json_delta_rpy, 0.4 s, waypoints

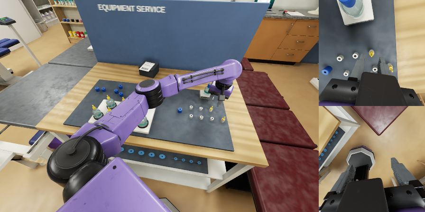R 401 -301 212, 0 0 -100, -8 -100 0, 94. L 658 138 82, 10 2 -99, 17 -99 -1, 34. Base. Head 41 48. Camera 110 52 571, 51 44 -74, 65 -76 0

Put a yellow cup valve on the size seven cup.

{"right": {"position": {"x": -0.1, "y": 0.1, "z": 0.2}}, "left": {"position": {"x": 0.9, "y": 1.2, "z": -43.6}, "rotation": {"roll": -0.2, "pitch": -0.6, "yaw": 0.0}}, "base": {"forward": 0.0, "left": -0.1, "turn_left": 0.0}}
